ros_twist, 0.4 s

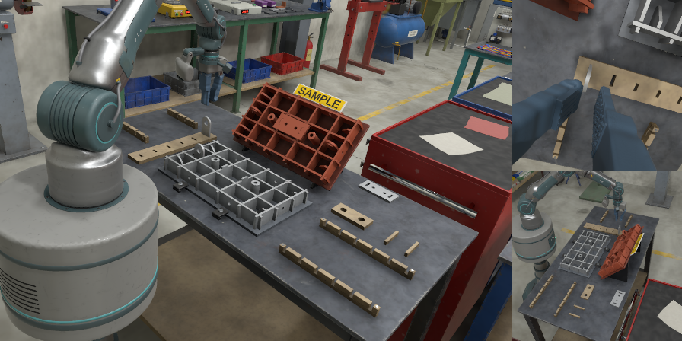R 668 113 145, -1 -1 -100, -97 25 1, 18. Base. Camera -545 -656 692, 80 36 -49, 47 -88 12

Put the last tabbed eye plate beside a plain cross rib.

twist: {linear: {x: 0.019, y: 0.011, z: -0.098}, angular: {x: 0.00, y: 0.00, z: 0.00}}
gripper: {position: 0.018}
cmd_vel: {linear: {x: 0.000, y: 0.000}, angular: {z: 0.000}}
